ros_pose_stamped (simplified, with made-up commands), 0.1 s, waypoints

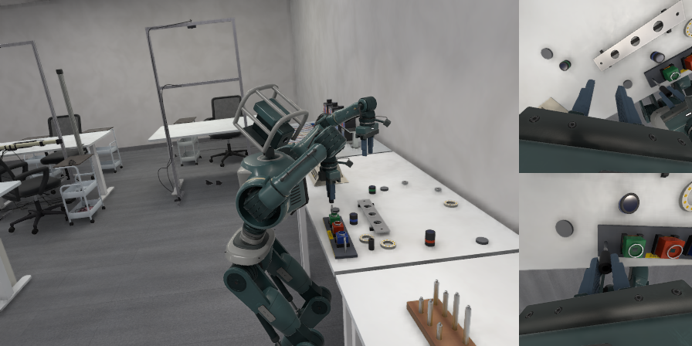R 234 148 122, 1 1 -100, 51 -86 0, 19. L 378 310 262, -1 0 -100, -50 -87 0, 35. Base. Camera 439 -1316 747, -31 89 -32, 95 29 -11
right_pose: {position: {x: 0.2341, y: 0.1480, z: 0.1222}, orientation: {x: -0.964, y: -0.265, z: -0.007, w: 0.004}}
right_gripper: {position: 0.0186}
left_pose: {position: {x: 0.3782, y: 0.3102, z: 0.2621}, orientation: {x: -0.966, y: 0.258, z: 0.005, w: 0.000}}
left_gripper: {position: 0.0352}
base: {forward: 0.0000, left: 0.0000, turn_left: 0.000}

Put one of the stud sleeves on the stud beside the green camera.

right_pose: {position: {x: 0.2348, y: 0.1472, z: 0.1098}, orientation: {x: -0.966, y: -0.259, z: -0.006, w: 0.001}}
right_gripper: {position: 0.0000}
left_pose: {position: {x: 0.3783, y: 0.3098, z: 0.2623}, orientation: {x: -0.966, y: 0.260, z: 0.006, w: -0.001}}
